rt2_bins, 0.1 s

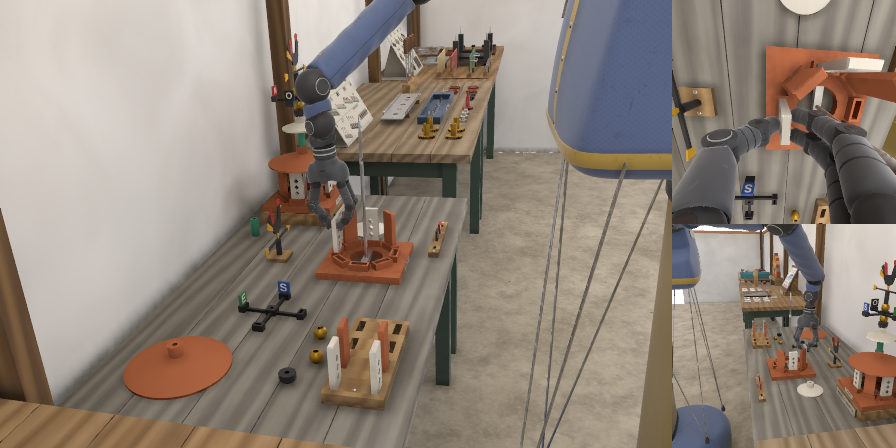R 673 -360 121, -8 1 -100, -99 10 8, 11, tips 0 -16 177, 15 17 178, -15 17 178. Base. Camera 327 1248 784, 19 -91 -38, -98 -18 -6

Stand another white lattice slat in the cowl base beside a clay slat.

0 128 129 137 128 128 128 223 128 126 128 128 130 128 128 130 128 128 128 128
